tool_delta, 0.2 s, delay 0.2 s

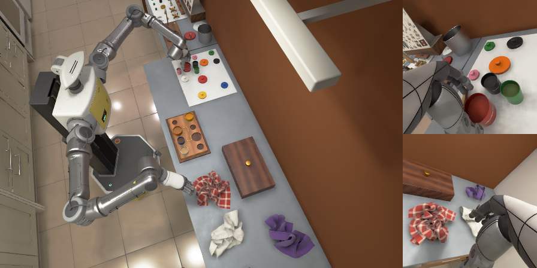R -144 1250 377, 0 100 0, 96 0 -27, 104, tips 9 -10 133, 25 112 135, 7 113 135, -11 113 131. L -154 1449 1300, 0 100 0, -31 0 -95, 68, tips 12 -9 134, 25 -93 135, 7 -93 135, -11 -43 71. Base. Camera 2366, -3 89 46, 100 3 0

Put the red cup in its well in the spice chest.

R500500500 L500500522500500500500t501499500i500500500m500500500r500500500 B500500500
